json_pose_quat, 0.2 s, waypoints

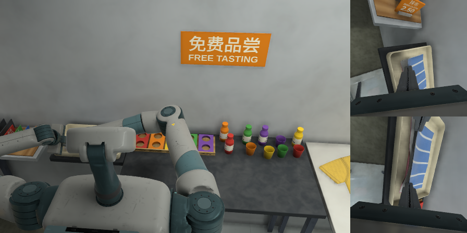R 611 216 37, 61 0 -79, 79 0 61, 2. L 614 401 37, 61 -1 -79, 79 -1 61, 2. Base. Camera -409 -211 1076, 77 7 -63, 8 -100 -1
{"right": {"position": [0.611, 0.216, 0.037], "rotation": [0.230, 0.670, 0.668, 0.228], "gripper": 0.002}, "left": {"position": [0.614, 0.401, 0.037], "rotation": [0.231, 0.672, 0.666, 0.227], "gripper": 0.002}, "base": [0.000, 0.000, 0.000]}

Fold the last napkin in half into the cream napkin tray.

{"right": {"position": [0.610, 0.217, 0.035], "gripper": 0.000}, "left": {"position": [0.612, 0.402, 0.036], "rotation": [0.230, 0.672, 0.666, 0.226], "gripper": 0.004}}
